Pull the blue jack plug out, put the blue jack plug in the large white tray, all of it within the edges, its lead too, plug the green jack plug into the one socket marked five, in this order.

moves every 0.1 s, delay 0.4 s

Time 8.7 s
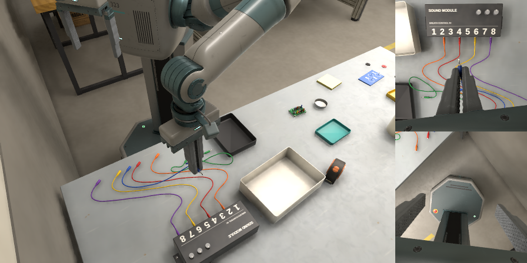C548 R424618437500600500406500533128e349528470 L497645350507600494423501437005e552552410

L504433515496490495500e494481515
L505433515496489495500e492479516
L508433515496488495500
L514435515496488494500
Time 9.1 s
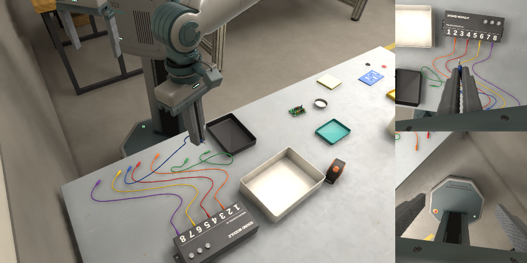C548 R424618437500600500406500533128e349528470 L499623354513599491432502427005e553545417

L521437515496487494500
L529444515496486494500
L535451514496484495500
L537462512498481495500
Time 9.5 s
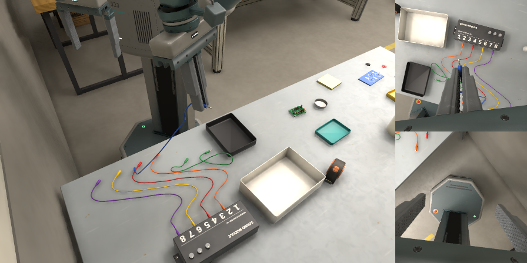C548 R424618437500600500406500533128e349528470 L501600359519597488442502419005e551537424

L538470510499479496500
L539478509500478497500
L542482509500478497500
L546486509500477497500
